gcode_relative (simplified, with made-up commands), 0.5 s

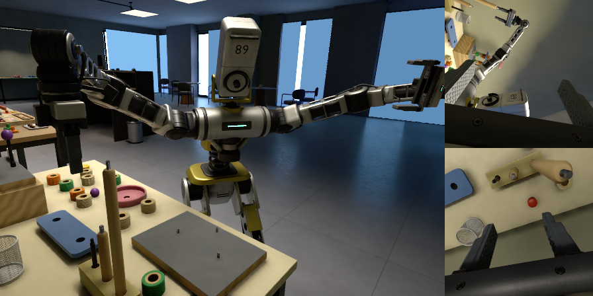R 478 -489 352, 0 0 -100, 92 39 0, 60. L 478 346 499, -1 -100 2, 14 2 99, 110. Base. Camera 1046 -370 533, -91 31 -28, 31 95 2

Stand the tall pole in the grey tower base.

T1 G91 G1 X-0.8 Y-0.8 Z0.2
T2 G91 G1 X0.5 Y-1.5 Z-0.1
M100 (base) 0.0 0.0 6.7
